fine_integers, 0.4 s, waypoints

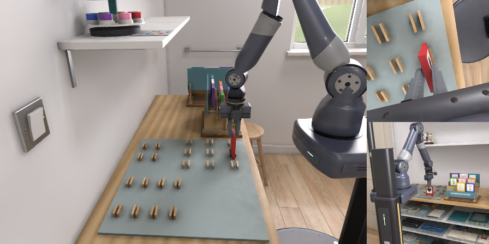R 368 -138 104, 0 1 -100, -99 12 0, 17. Base. Camera 595 812 581, -3 -91 -40, -100 5 -2
36812,-13813,10437,-20837,23407,24,1672,0,0,0

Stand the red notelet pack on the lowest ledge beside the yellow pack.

36799,-13814,10922,-20680,23572,-6,936,-13,-3,0
